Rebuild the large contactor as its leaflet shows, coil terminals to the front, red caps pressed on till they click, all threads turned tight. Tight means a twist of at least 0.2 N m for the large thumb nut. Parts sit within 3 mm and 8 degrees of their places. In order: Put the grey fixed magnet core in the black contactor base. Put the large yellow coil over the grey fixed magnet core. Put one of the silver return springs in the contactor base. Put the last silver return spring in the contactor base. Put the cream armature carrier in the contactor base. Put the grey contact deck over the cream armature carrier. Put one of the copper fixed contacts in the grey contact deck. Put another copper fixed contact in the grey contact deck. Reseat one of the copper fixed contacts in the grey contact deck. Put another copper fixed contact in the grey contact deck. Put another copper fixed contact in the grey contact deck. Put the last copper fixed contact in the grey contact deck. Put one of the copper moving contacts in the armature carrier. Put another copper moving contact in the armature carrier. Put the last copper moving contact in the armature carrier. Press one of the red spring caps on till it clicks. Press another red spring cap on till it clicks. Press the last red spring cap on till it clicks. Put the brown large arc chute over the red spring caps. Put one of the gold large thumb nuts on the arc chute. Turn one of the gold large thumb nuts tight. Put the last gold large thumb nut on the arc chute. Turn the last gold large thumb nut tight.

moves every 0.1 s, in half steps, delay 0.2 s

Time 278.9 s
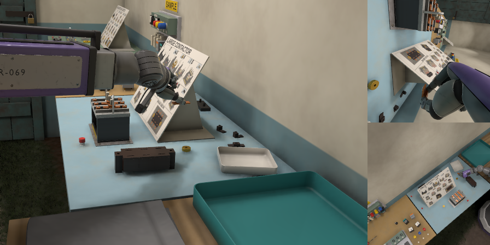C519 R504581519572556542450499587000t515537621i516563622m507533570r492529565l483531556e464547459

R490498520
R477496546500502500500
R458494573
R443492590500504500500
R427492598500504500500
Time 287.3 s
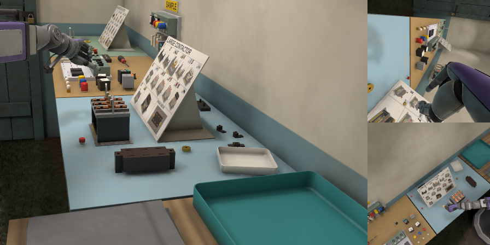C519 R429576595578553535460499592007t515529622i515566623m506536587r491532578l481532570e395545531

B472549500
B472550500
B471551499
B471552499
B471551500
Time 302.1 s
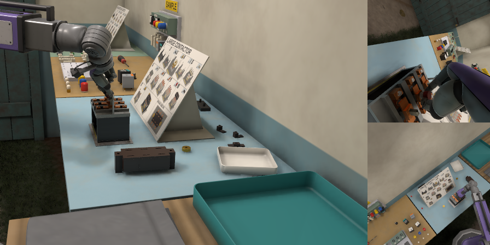C519 R450589550537590523450499587000t514537622i516562622m507533570r492529564l483531557e424542521

R499498498
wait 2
Rt503515494i502484495r500500499
Rt499500500i500501500r500500501
Rt500499500r499500500
Rr500500499
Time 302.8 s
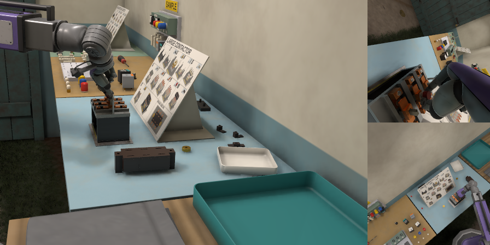C519 R450589550537590523450499586000t515536622i516562622m507533570r492529564l483531557e424542521

Rt500500499i501500500r500500499
Rt500499500i500501500
Rt500496499i500504500
Rt500496500
Rm500500503r500500502l500500502
Rt500495500i499502500m500502506r499501507
Rm500502508r499501506l500500508
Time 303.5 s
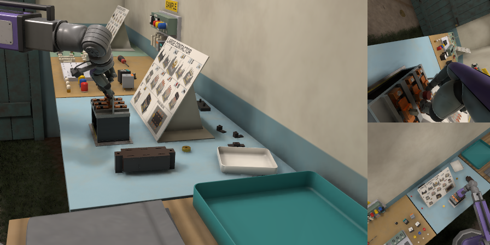C519 R450589550537590523450499586004t514531622i516568622m507533570r492529565l483531557e424541521

R498498501m499500509r499502508l500501507
R497498502t501499500m499502509r500501507l500501507
Ri500499500l500501505
Rm500502504l500501506
Rm500501503r500501501
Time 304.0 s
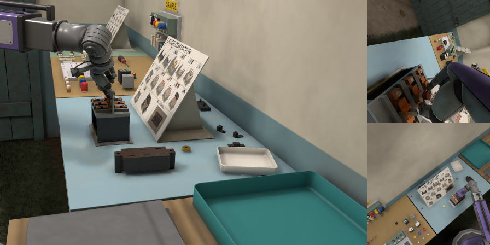C519 R450589550537590523450499586010t514527622i515569622m506534581r491531575l483531565e424541521

hold
R499494498
R499474496502498499500
R498450497
R499444516500504500500
R503454543498508504500
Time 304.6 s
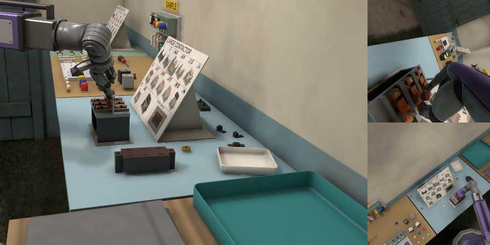C519 R450586550537590523449499586010t515527622i515568622m506536586r492532578l482532570e424538521

R507476578496516505500
R510498607498520507500
R512514625498524507500
R512524630498526507500
R511528634498528507500
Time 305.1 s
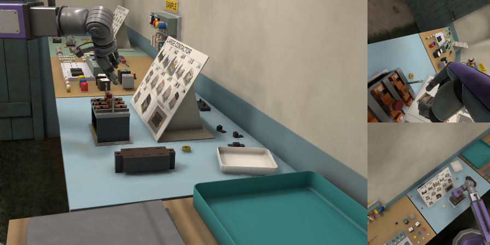C519 R452580566536592517459499591010t515527622i515568622m506536586r492532578l482532570e424533538

R511528634499526506500
R512526635501526507500
R513526634501526507500
R512526635501528507500
R513526634501528507500
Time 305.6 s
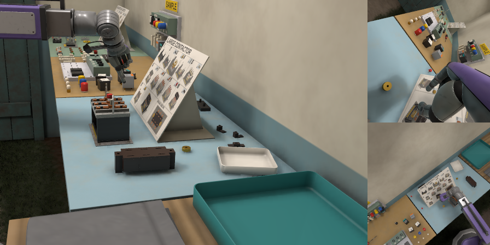C519 R455587599532595506481500598010t515527622i515568622m506536586r492532578l482532570e424538567

R513526634501526507500
R513526634502526509500
R511524631502526509500
R512524623502526506500
R509544599501520504500
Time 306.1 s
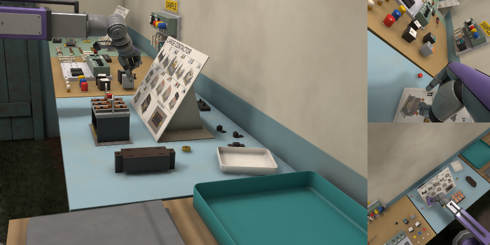C519 R458593629526597499502500600010t515527622i515568622m506536586r492532578l482532570e426542591

R508568575502514503500
R504574548502510503500
R501562527
R499536511
hold
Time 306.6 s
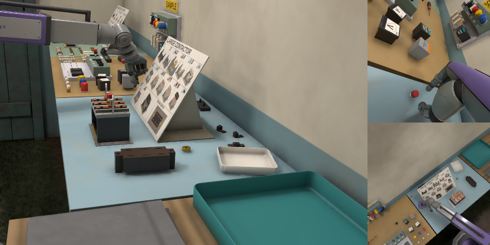C519 R460607652520598496518501598010t515527622i515568622m506536586r492532578l482532570e428555613

R499500498
hold
hold
R502508503500502500500
R505520506
R504526505
